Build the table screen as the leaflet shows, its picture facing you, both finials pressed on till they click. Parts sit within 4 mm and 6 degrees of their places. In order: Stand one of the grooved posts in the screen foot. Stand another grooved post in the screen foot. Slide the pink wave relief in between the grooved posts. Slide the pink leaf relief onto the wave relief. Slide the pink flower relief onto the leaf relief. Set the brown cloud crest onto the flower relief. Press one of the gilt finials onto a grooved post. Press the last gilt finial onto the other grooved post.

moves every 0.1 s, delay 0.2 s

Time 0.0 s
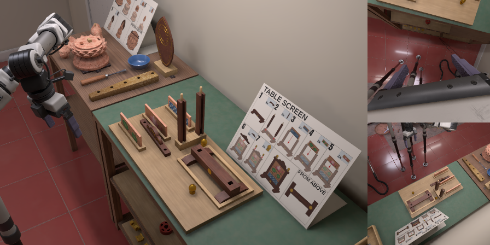C539 R413684464523597504580483443110e392647550

hold
B500498500
B500492500
B500483500
B500474500
B500468500
B500464500
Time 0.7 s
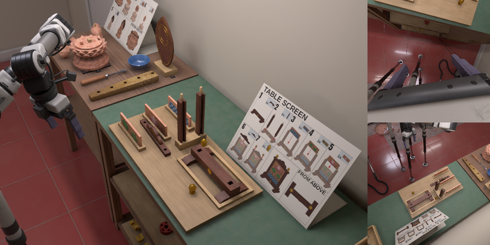C539 R418684461523597504580483443110e397647546

B500461501
B500460501
B500462500
B500466500
B500472500
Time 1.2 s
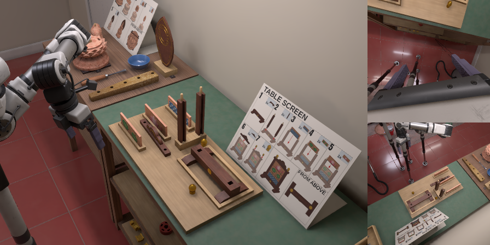C539 R435684450523597504581483443110e413647536

B500479500
B500487500
hold
hold
hold
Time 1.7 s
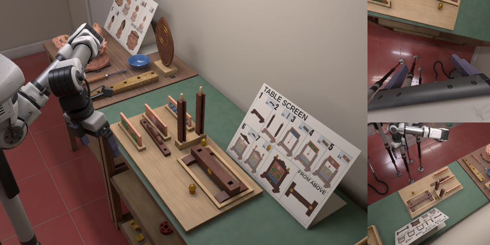C539 R443684445523597504581483443110e421647530

hold
hold
hold
hold
R503500504501498500500
R508501510501495500497
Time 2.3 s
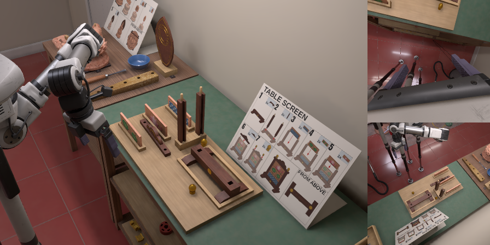C539 R442684445523597504581483443110e421647530

R516501519503490500500
R522501527504486501500
R527501532505483501500e491498507
R529502535505482501494e492500507
R530502537505481501500e492499506
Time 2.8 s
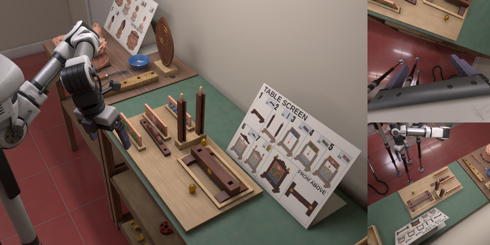C539 R451684455520597513590487459107e417646533

R530501538505481501500e492497505
R531501539505482501500e495497503
R532501540505482501495e498498501
R533502541505482501500
R533502540505482502497
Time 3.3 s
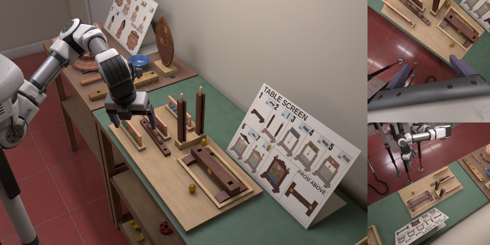C539 R467685475511596526599492490096e414646535

R533502540504482502500
R533502540504482502497
R532502539504482503500
R531502538504482503500e517506489
R530502537504482503500
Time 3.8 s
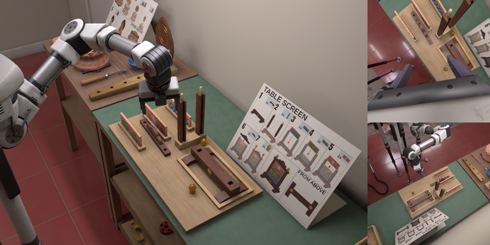C539 R486687498494594535597497525090e417645532

R529503535504483503496
R525502529503485503500e516500482
R520502523503488502500e513497482
R514501516502492501500e509496486
R509501509501495500500e506498491
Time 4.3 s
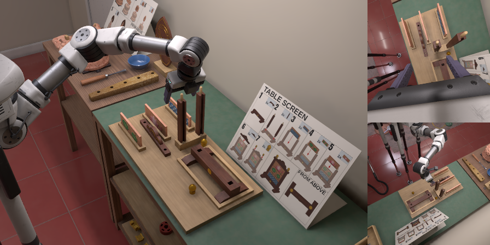C539 R497688513480591536587500549086e426647525

R504500504501498500500
hold
hold
hold
hold
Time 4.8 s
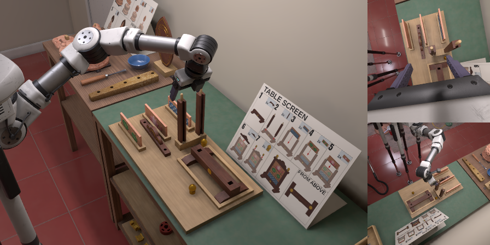C539 R499688515478590536585500553086e427647522

R500504502500500500493
R499510505500500500478
R498519511
R497526515499500499465
R497530517
R496530518500500500489
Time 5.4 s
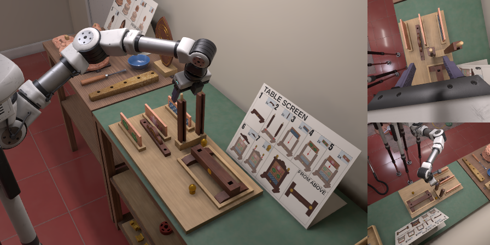C539 R499697520478591536585500553050e426649526

R496528515500500500500
R496526512
R495523510
R495518508
R497512505
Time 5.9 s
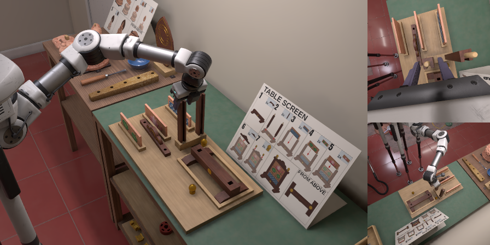C539 R497709526478591536585500553045e423655533

R499507503
R499504501
hold
hold
R500499499500500500460
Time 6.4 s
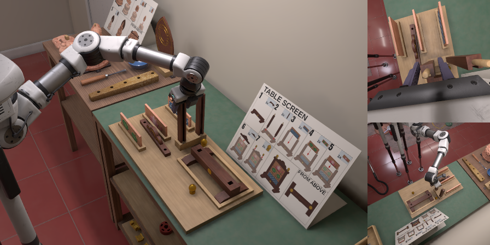C539 R496713528478591536585500552045e422656535

R501499500500500500460
R501500500500500500460
R500500500500500500461
hold
hold
hold
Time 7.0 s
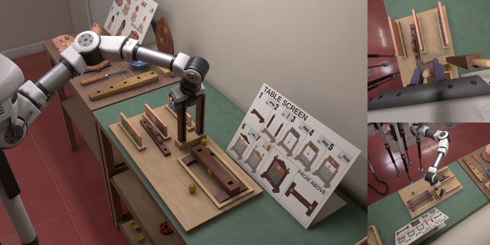C539 R496713528478591536585500552024e422656534

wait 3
R500494500
R500486500
R500474500
R500465499500501500500
R502462498500503500500
R504464496500508500500
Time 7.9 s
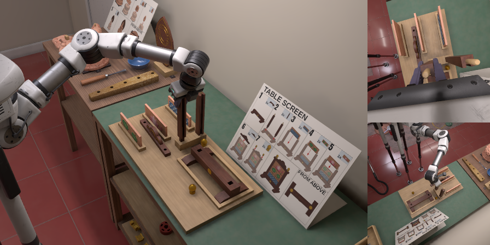C539 R496704528479591536585500552024e421652533

R508472492500516500500
R511479488500524500500
R515487483500530500500
R518491481500534500500
R519494479500536500500
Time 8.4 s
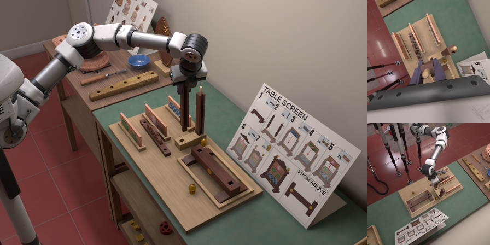C539 R500690523491591540598500522024e421646529

R520495478500537500500e500507505
R520496476500537499500e502514508
R520497476500537500500e502513507
R520498475500537500500
R520499473500537500500e505514504
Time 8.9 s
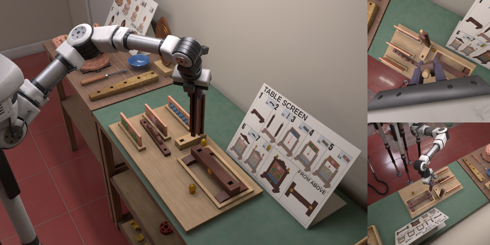C539 R511688511518591538591500458024e421649531

R521500472500537500500e508521505
R521501471499537500500e509520503
R520500471499537500500e508515501
R519500471500537500500
R519500471500537500500
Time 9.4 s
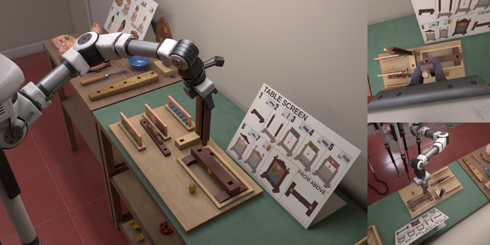C539 R521688497537591519546500411024e425657532

R519501471500537500500
R518501471499537499500
R516501472499537499500
R515501473500537500500
R515500473500537500500
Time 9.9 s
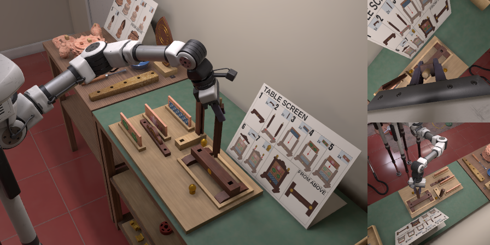C539 R530688482541591492482499402024e431664529

R514501474500537500500
R513501475500536499500
R511501479500532499500
R509500482500527500500
R506500488500519500500
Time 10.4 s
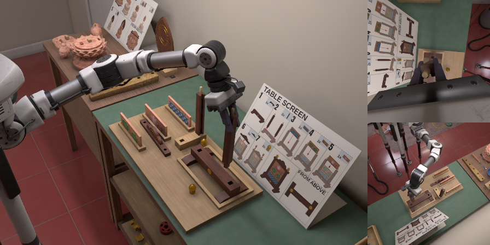C539 R537689468527591468424499435024e441668516

R503499492501511499500
R501500497501505499500
hold
hold
hold
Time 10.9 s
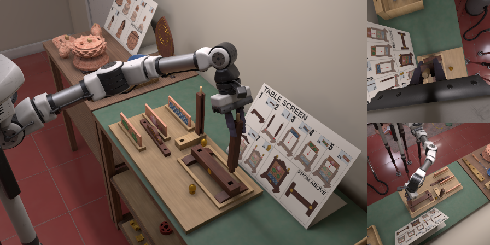C539 R539689465522591465415500447024e444668509

hold
R500505500
R500512500
R500520500
R500524500
R500522500
R500516500
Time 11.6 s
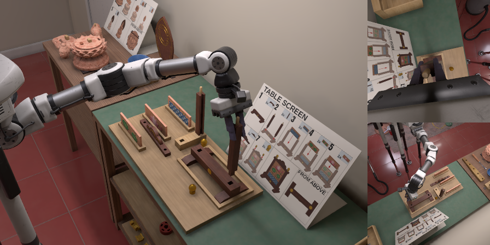C539 R539695465522591465415500447024e444672512

R500508501
hold
hold
hold
R500500499
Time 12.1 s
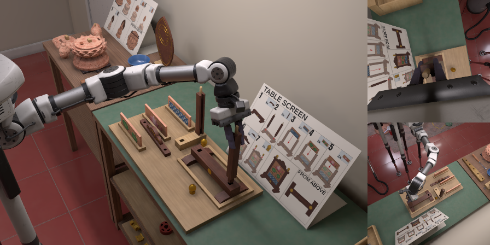C539 R539700465522591465415500447024e444674513

R500502499
R500504500
R500505501
R500505500
R500506500
R500506500500501500500
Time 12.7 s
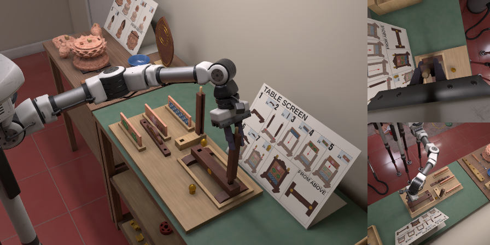C539 R539702465522591465415500447024e444675514

R500505500
R500505500500500500500
R500505500
R500505500
R500505500
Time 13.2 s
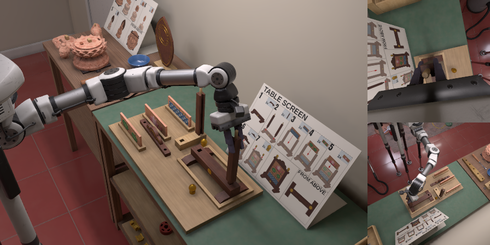C539 R539705465522591464415500448024e444677514

R499505500
R500505500
R500505501
hold
hold
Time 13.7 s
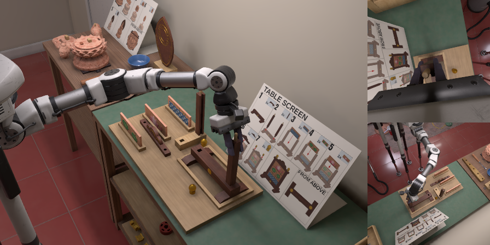C539 R539708465522591464415500448024e444679515

R500501500
hold
R500502500500500500521
hold
hold
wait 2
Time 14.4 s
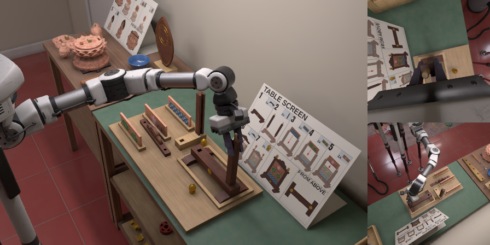C539 R539708465522591464415500448039e443679515

hold
R500499500
R499495502
R497490504
R495482508
R493476513499500500503
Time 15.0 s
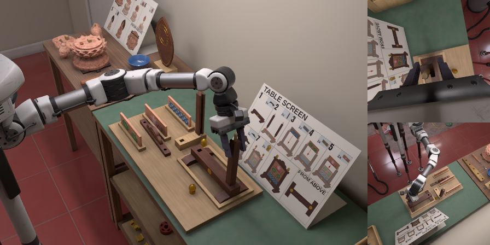C539 R538707466522591464415500448045e443678516

R489474521498500499500
R486476528497500498504
R484481537495500497500
R484485543494500497500
R486490550493500497500
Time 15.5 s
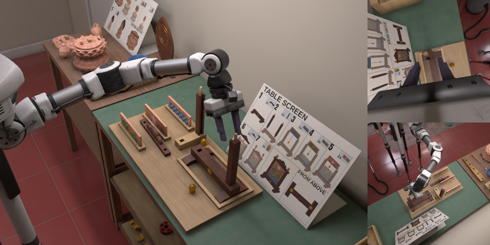C539 R533696476524589461415500448049e437675525

R488493553494501497504
R489495555494500496500
R488497553494500496500
R486501553494500497500
R485504551494500497504
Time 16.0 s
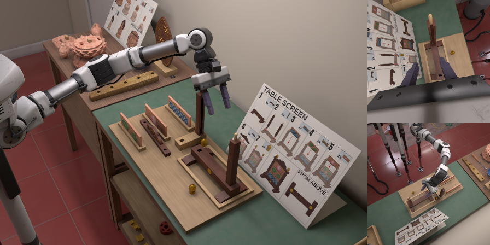C539 R527691502530582452415500447053e425679540

R483508550494500497500
R482511548494500496500
R480515546494500496500
R479518543495500497503
R480518537495500497500
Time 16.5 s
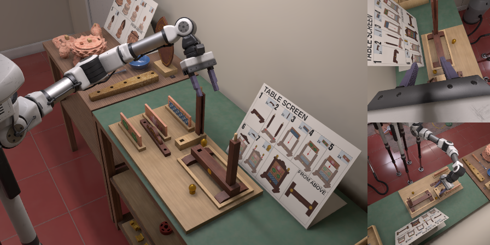C539 R517695530535574442415500448057e414687549

R482516530496500498500
R487512521497500499500
R492507513498500499500
R497504505
hold
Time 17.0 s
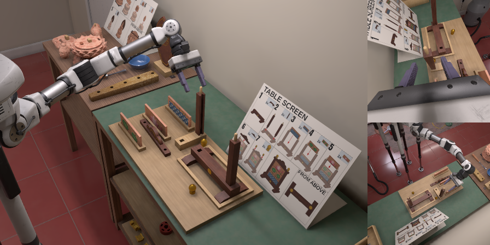C539 R510702544538568438415499448060e406693554

hold
hold
hold
R502503497500500500497
R504507493
R507514487
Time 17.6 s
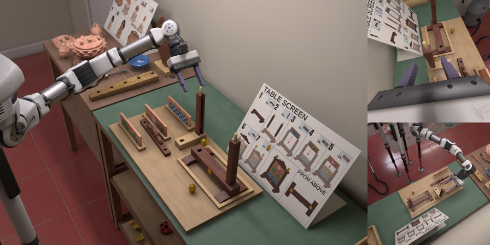C539 R509703544538568437415500448060e406694554

R510518483
R511521481501499500488
R511520482
R510516485
R508513488
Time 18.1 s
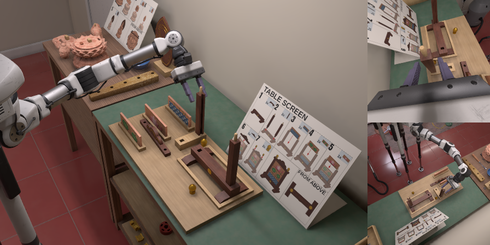C539 R514712536539569438415500447045e407700553

R505509492
R503506495
hold
hold
R500500500500500500460
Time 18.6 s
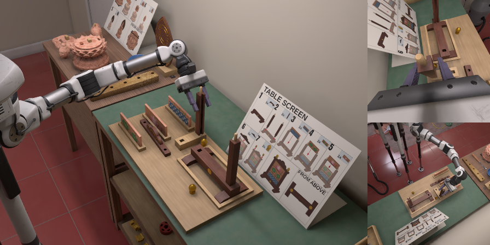C539 R517716532539569438415500447045e409702552

R500500500500500500460
R500500500500500500460
R500500500500500500462
hold
hold
hold
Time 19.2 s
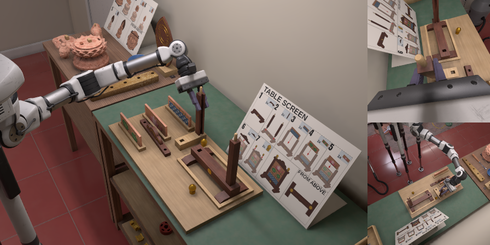C539 R517717532539569438415500447024e409702552

hold
R500495500
R500488500
R500477500
R500468500
R500464498
R500465494
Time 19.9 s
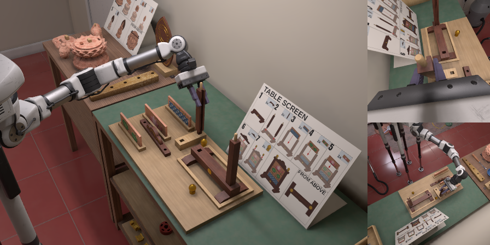C539 R517708532539569438415500447024e410697551

R499471486
R499477478
R499485470
R499491464
R499495462
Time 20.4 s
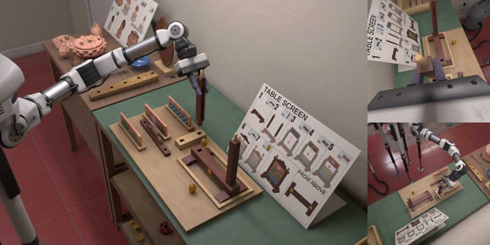C539 R516695524539569439415500447024e411691551

R499496462500501500500
R499496467
R499497472
R500498481
R500499488
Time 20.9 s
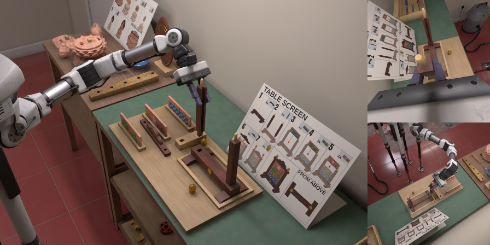C539 R516692506538569438415500447024e412691551

R500500495
hold
hold
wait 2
R500505500
R500512500
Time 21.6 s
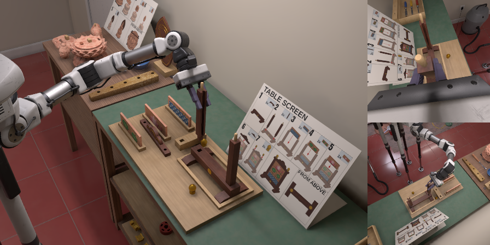C539 R516692503538569438415500447024e412691550

R499520500
R499524500
R500522500
R500515500
R500508500
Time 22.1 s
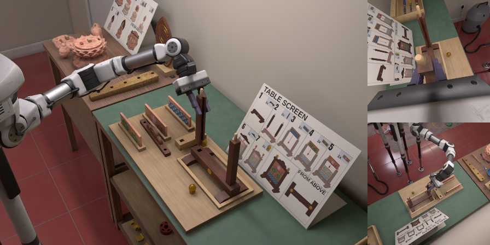C539 R516701503538569438415500448024e411697551

hold
hold
hold
R500501500
R500503500
R500505500e500507499
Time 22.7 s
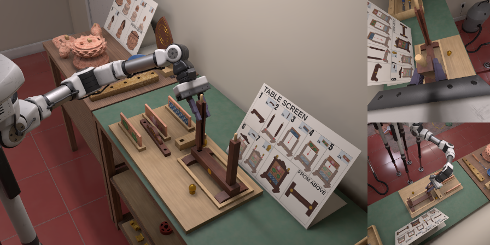C539 R516704503538569438415500447024e410698551

R500505500
R500505500
R500505500
R499506500
R499506500
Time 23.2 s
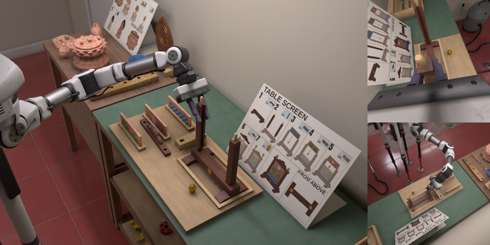C539 R516707503538569438415500447024e410701551

R500505500
R500505500500500501500
R500505500
R500505500
R500505500
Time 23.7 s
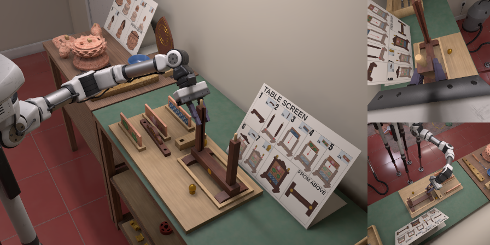C539 R516709503538569438415500447024e410702551

R500506500
hold
R499502500
hold
R500501500
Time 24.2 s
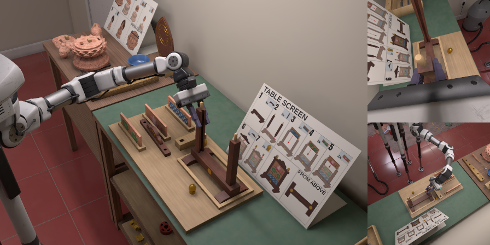C539 R516711503538569438415500447024e410703551

hold
R500501500500500500521
hold
hold
R500501500500500501500
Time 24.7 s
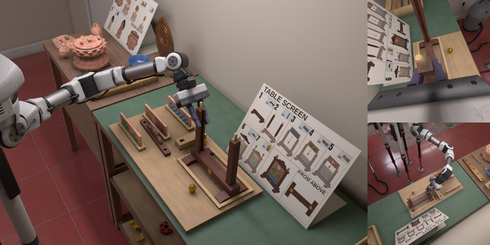C539 R516711503539568438415501447024e409704551

hold
hold
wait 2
R500499501
R498496504
R494491509
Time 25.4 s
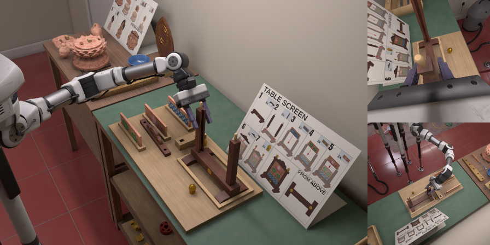C539 R516711503538569438415500447045e409703551

R491486516
R488487525502500501500
R486494533505500503500
R484504540508500505500
R484514547510500507500
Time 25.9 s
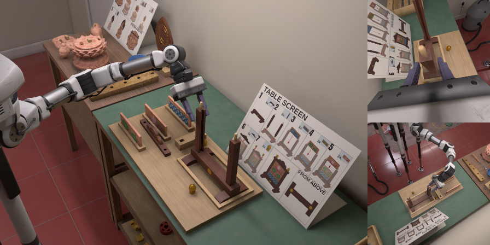C539 R511707511538570440415500447045e406700554

R484520551511500507497
R484523553512500507497
R484524553512500508500
R484524553512500508500
R485525552512500508500
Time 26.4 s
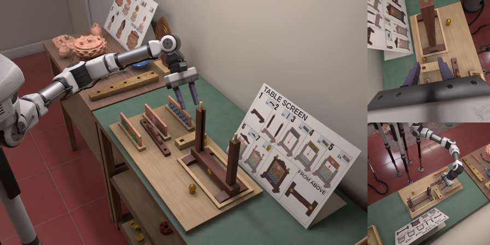C539 R503715536529584454415500447042e401694557

R485525551512500508500
R487523546512500507500
R489520540510500506500
R491515530508500504500
R494510519505500503500
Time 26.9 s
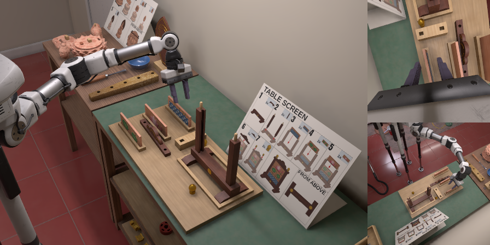C539 R496728561517594472415500447042e400691557

R497505510
R499502504
R500501501501499500500
hold
hold
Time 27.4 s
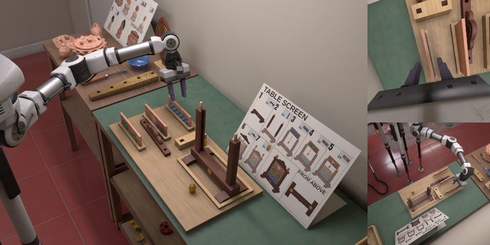C539 R494731569513596477415500447042e400690557

hold
R501505499500500500494
R502510498500500500488
R503518496
R504523495
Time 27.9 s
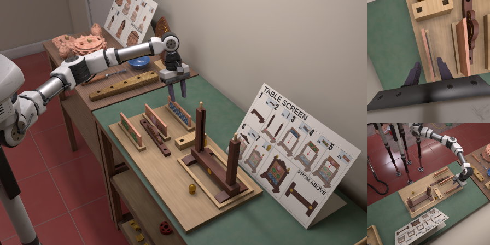C539 R494733568514597478415500447042e400691557

R504524494
R503521495
R502514497
R501508498
R500504499
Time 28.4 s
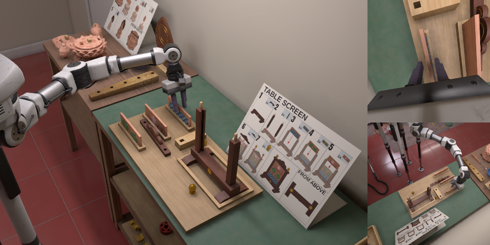C539 R496744566514597478415500447030e401696556

hold
hold
R500500500500500500470
hold
hold
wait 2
